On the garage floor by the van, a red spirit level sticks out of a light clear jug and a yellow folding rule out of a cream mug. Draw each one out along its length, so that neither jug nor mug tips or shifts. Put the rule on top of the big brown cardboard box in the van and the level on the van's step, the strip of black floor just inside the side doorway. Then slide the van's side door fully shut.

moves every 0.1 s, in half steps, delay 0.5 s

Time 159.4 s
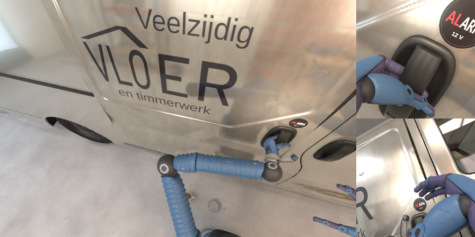C559 R622676266430514570557451566116t515473639i523611642m506611642r489612637e735758245 L628722344584541537541498409009t515482646i521455640m506461639r490447636e478734318

L478502496t501490500i500505499m500497501r500500501e474506495
L476500495t500496500i500502499m500499500r500501500e477504493
Lt498500500i499500499m500501499r500500499
Li499500499m500500499r500499499
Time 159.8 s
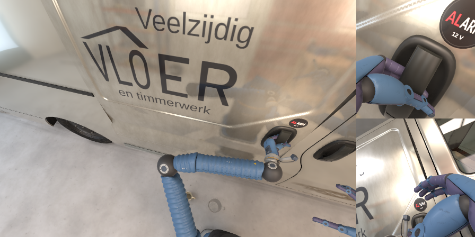C559 R622676266430514570557451566116t515473639i523611642m506611642r489612637e735758245 L628722344584541537541498409009t515482646i521456640m506461639r490447636e479734318

Lt498499500i499499500r500498500
Lt499499500i500498500m500500498r500498500
Lt499500500i500496500m500498498r500496500
Lt499504499i501491501m500492499r500492501
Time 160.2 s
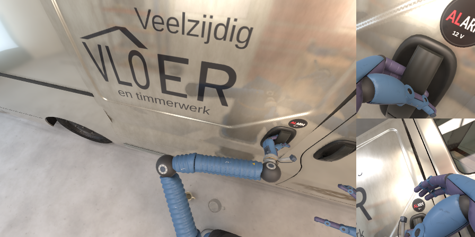C559 R623676266430514570557451566116t515473639i523611642m506611642r489612637e735757245 L627722343583542536540499408012t517484646i522455640m506459640r490447637e476734317

Lt499505499i501486503m500486501r500491501
Lt499506499i502481503m500482501r500492501
L491498505t500503499i502479503m500479501r500492501
L484498500t500505499i502475502m500472502r500490501
